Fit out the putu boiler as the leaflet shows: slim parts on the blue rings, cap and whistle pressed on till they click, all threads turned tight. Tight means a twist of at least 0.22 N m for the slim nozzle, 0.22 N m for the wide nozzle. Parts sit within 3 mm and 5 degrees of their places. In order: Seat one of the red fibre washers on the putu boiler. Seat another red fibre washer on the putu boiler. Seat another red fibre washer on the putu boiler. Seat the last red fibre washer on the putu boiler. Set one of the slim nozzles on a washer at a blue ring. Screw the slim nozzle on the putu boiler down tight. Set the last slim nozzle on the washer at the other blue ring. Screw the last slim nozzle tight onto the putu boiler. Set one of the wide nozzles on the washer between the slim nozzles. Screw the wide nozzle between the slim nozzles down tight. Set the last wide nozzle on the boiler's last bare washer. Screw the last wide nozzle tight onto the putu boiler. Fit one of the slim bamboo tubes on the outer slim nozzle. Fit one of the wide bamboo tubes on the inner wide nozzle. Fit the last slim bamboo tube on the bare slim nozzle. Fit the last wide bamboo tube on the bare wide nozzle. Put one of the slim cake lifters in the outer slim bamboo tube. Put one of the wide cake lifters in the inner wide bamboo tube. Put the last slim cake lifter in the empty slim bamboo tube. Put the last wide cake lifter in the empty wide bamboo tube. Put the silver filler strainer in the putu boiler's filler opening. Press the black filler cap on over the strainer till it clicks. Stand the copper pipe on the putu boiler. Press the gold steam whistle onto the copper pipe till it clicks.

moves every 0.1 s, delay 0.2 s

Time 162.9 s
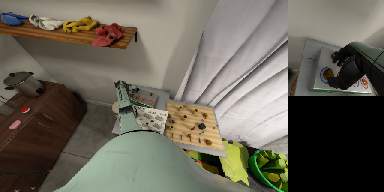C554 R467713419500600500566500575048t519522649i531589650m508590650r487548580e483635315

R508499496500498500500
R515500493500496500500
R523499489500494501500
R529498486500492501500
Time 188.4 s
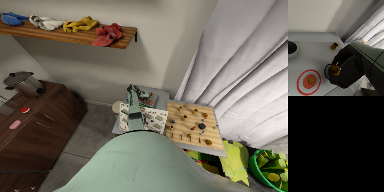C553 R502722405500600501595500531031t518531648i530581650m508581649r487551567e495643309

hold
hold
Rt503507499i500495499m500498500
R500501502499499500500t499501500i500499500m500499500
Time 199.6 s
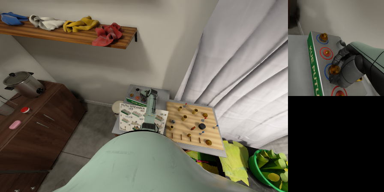C553 R502722405500600500467500594031t519530648i531580650m508581649r487548574e513654294

R501502501500525500500r500501497
R501502501500525499500
R501502501500525499500r500501497
R501502501500525500500
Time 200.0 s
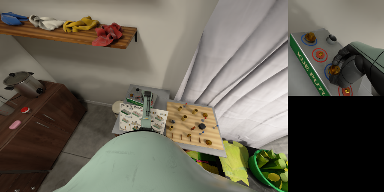C553 R502722405499600500501500600031t519530648i531580650m508581649r487549571e509656290

R501502501500525500500
R500502501500526500500r500502499
R500502501500527499500
R500502501500528499500
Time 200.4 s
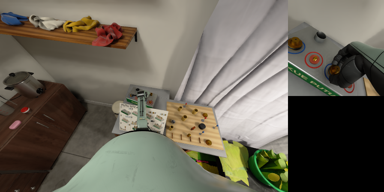C553 R502722405499600500544500590031t519530648i531579650m508581649r487550568e504656291

R501502501499530500500
R501502501499531500500
R500502501499530500500
R500502501499527500500t504515497
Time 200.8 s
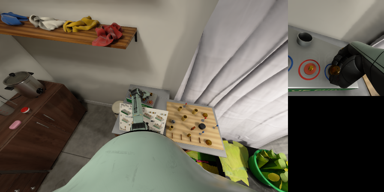C553 R502722405500600501579500562031t518530648i531579650m508580649r487552568e499650299

R500502501499525500500
R500502501499520500500
R500502501499511500500
hold
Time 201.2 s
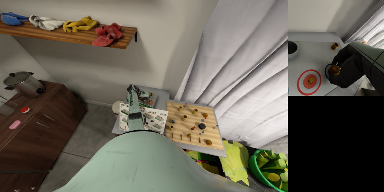C553 R502722405500600501595500531031t518530648i531579650m508581649r487552568e495643309

hold
R500501500499499500500t504512497i499494499m500493498
R500501500499498500500t502505499i500498499m500497499
Rt499500500i500500499m500501500
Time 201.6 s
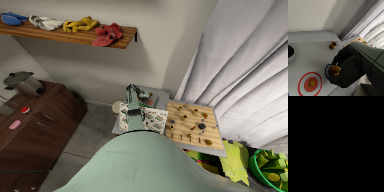C553 R502722405501600501597499526031t519530648i531579650m508581649r487552568e494640313

R500502501500497501500t499499500i500501500
R501501500500492501500m500501500
R501501499499487500500t500499500i500501501
R501502499499479500500t500498500i500502500m500502500
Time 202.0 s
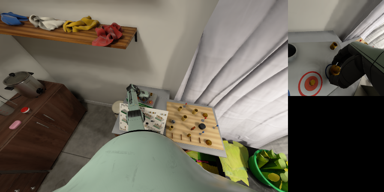C554 R502722405500600501595500532034t518529648i531580650m508583650r487552568e495642310

R501502499500472500500t500494500i500506500m500505500r500499502
R502502498500469501500t501494500i500506500m500506500r500498506
R502502499500469501500t501496500i500505500m500504500r500499506
R502502500500471500500t501500500m500501500r500499507
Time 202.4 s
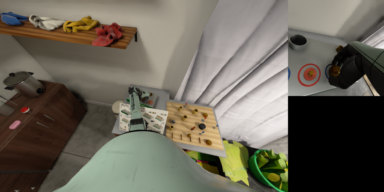C553 R501722405500600500575500566043t519524648i531585650m508587650r487551570e499651298

R501502500500471500500r500499506
R501502500500472501500r500498505
R502502499500474501500
R502501499500475501500
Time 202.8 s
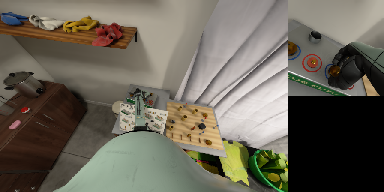C554 R502722405501600500539500592045t519524648i531587650m508588650r487549578e504656290

R502502500500475501500r500500501
R502502501500475501500
R502502501500475501500
R501502500500475501500
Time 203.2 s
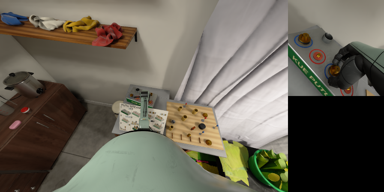C553 R502722405501600500501500600045t519524648i531588650m508588650r487548580e508656289

R501502500499475501500
R502502500499474501500
R502501501500474501500
R502502500499474501500
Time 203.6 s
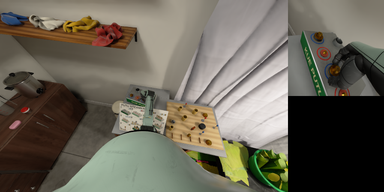C553 R502722405501600500463500593045t519524648i531588650m508588650r487548580e513654294

R502502500499472501500
R501502501499470501500
R502502501499472501500
R501501501499482501500
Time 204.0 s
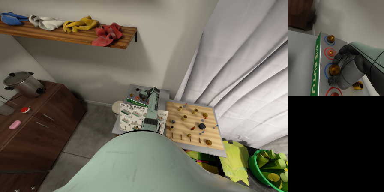C553 R502722405500600501432500573045t519524648i531588650m508588650r487548580e517649302

R501501501
hold
R501501501500500500500
Rt500501500i500499500m500499500
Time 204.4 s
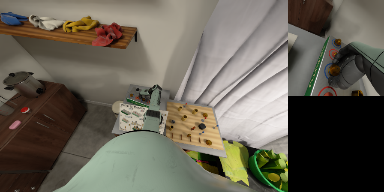C554 R502722404500600500417500556045t519524648i531588650m508588650r487548580e520640312

Rt500504500i500495500m500495500
R502503501499501500500
R502503501500502500500t500504500i500495500m500495500
R501502501500502500500t500504500i500495500m500495500
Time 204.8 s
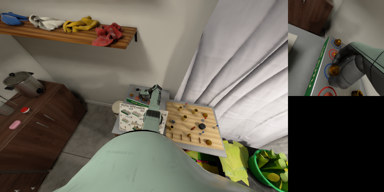C554 R502722404500600500418500557038t520527648i531584650m508584650r487548580e520640311

R501502501500502500500i499500500m500495500
R502502501500503500500t500503500i500501500m500500499
R502503501500505500500i500498500m500498499
R502503501500508500500t501507499i500494499m500495498r500500497
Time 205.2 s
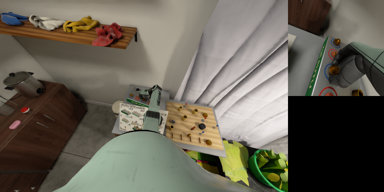C554 R502722405500600500419500559034t519529649i531582650m508582650r487548580e520641310

R501502501500517500500t501512497i499490498m500491498r500500496
R501502501500526500500t501514497
R501502500500528500500t501515497i498491498m499491498r500500496
R501502500500528500500
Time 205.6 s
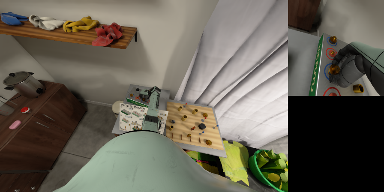C554 R502722405500600500433500575032t519530648i531581650m508581650r487548577e518646305

R501502500500527500500r500500497
R501502500501526500500r500501497
R501502501501525500500
R501502500500525500500r500501497
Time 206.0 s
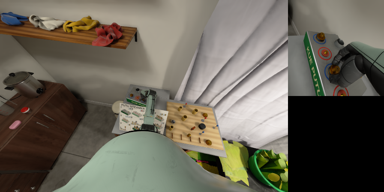C554 R502722405499600500475500597031t519530649i531581650m507581650r487549573e512655292

R501502500500525500500
R501502501500525499500r500501497
R501502501500525499500
R500502500500525500500
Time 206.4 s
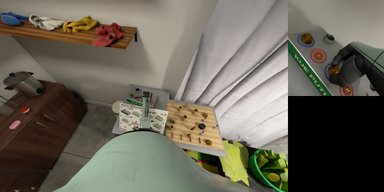C554 R502722405500600501514500599031t519530649i531580650m507581650r487550569e507657289

R500502501499526500500t502515496m500493497r500501499
R501502501499527500500
R500502500500528500500
R500502500500530500500
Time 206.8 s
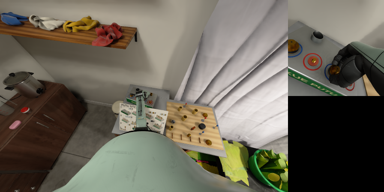C553 R502722405499600500547500588031t519530649i531580650m507580650r487551568e504656291

R500502501499532500500
R500502501499530500500
R500502501499526499500
R500502501498525500500
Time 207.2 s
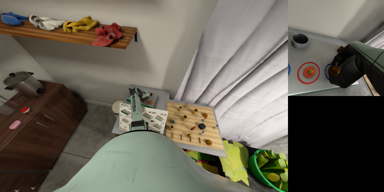C553 R502723405500600501585500553031t518530648i531580650m507581650r487551568e498649302

R500502501499522500500
R500501501499512500500
Rt505515497
hold
